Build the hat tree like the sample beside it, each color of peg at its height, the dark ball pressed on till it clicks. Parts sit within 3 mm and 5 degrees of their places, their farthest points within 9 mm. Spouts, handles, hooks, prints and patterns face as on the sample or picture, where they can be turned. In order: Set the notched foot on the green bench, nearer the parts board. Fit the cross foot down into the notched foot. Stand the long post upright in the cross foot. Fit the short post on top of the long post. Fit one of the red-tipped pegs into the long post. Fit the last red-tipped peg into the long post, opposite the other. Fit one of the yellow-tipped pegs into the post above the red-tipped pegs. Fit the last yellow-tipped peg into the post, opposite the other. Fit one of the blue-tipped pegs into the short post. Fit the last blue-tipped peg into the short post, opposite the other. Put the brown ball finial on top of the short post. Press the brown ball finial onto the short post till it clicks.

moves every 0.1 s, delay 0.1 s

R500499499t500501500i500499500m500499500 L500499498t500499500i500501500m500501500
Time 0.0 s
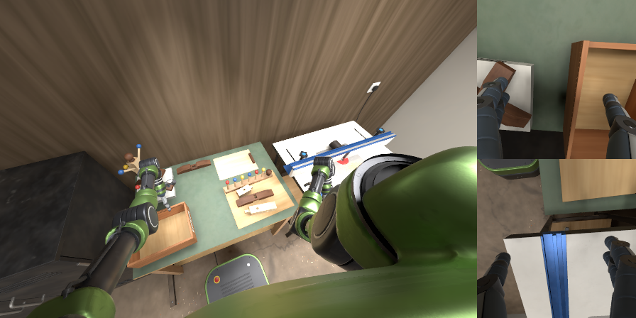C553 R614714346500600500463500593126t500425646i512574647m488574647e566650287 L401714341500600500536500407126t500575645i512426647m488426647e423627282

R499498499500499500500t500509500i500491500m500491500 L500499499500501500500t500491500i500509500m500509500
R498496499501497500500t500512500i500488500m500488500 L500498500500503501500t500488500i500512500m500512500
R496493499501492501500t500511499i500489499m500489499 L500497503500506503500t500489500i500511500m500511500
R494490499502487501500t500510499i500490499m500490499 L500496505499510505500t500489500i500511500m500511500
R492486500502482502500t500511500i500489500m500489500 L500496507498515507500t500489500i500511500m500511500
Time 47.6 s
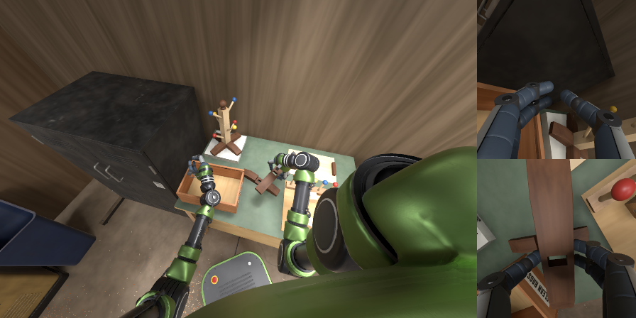C553 R547688365493599513575514435038t500473645i512528647m488528647e550662265 L443670370438523575541428556010t500514645i512487647m488487647e450662235

R463540520489492494500
R473535514492494494500
R481528509494496496500
R489519504497497497500
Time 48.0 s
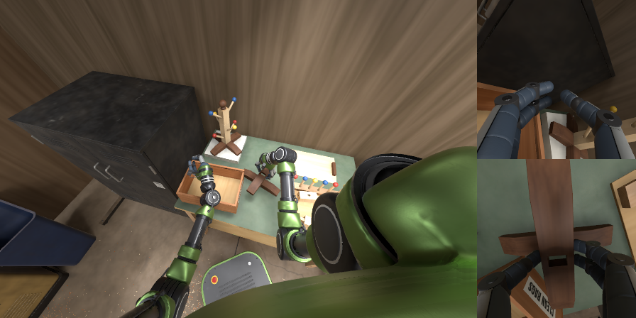C553 R537701370499600501581501441038t500473645i512528647m488528647e550662274 L443671370438523575541428556010t500514645i512487647m488487647e450662235

R495511501
R498505499
hold
Rt500531486i500472489
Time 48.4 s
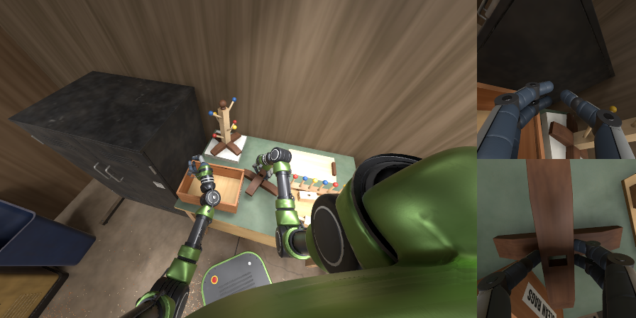C553 R535704371500600500581500442038t500473645i512528647m488528647e549662275 L444670370438523575541428556010t500514645i512487647m488487647e450662235

hold
hold
R500499499
R499501498499501500500
R499503497
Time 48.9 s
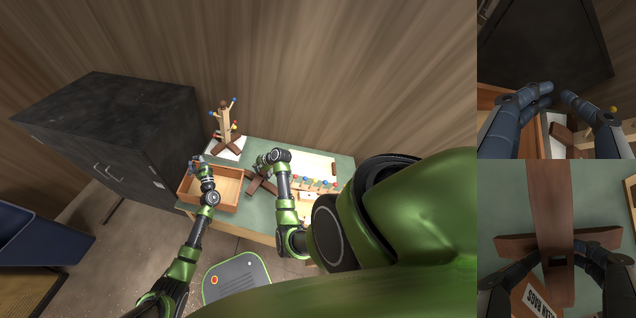C553 R535704371500600500581500442038t500473644i512528646m488528647e549662275 L444671370438523575541428556010t500514645i512487647m488487647e450662235

R499504497498500500500
R499504498
R500504499
R500505499
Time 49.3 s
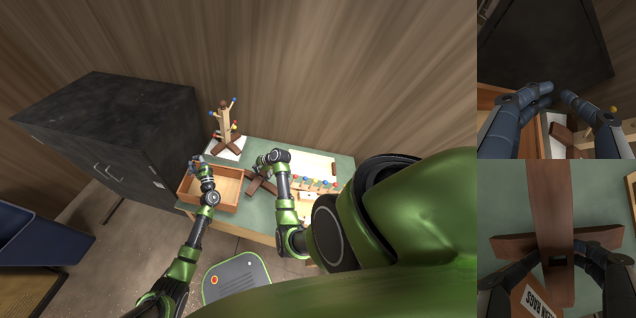C553 R535706370500600498581499442038t500473644i512528646m488528647e549662275 L444670370438523575541428556010t500514645i512487647m488487647e450662235

R500505499
R500505498
R499505498
R499506498
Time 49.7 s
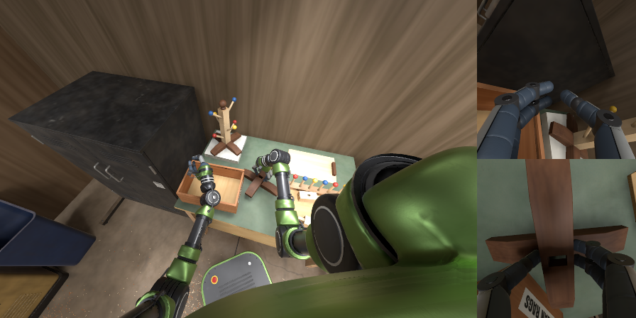C553 R535708370500600498581499442038t500473644i512528646m488528646e549662275 L444670370438523575541428556010t500514645i512487647m488487647e450662235

R499508498
R499509499
R499509499
R499509499
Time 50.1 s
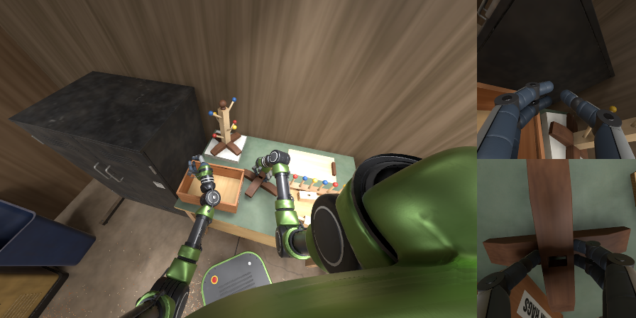C553 R535710371500600498581499442038t500473644i512528646m488528646e549662276 L443671370438523575541428556010t500514645i512487647m488487647e450662235

R500508498
R500509498
R500509498
R499509499
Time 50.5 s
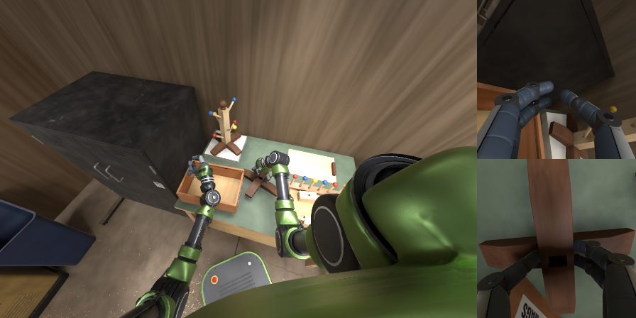C553 R534708372500600498581498441038t500472644i512528646m488528646e547657277 L442666373439523576542428556010t500514645i512487647m488487647e447657238

hold
hold
hold
R500503499t500527490i500478494m500477494
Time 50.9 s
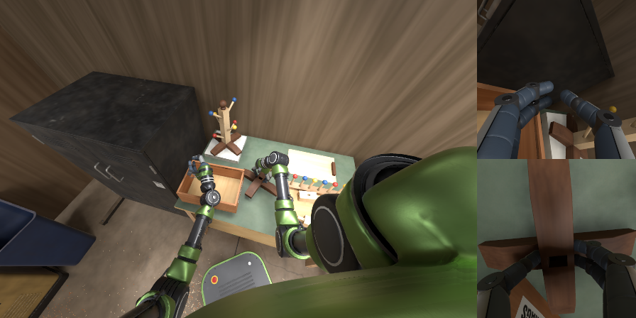C553 R534708373500600498581498441038t500473644i512528646m488528646e547657278 L442666373439523576542428556010t500514645i512487647m488487647e447657238

R500501499500501500500t500510497i500491498m500491498
R500500499t500499500i500501500m500500501
Rt500498500i500502500m500501500
Rt500497500i500503500m500502500
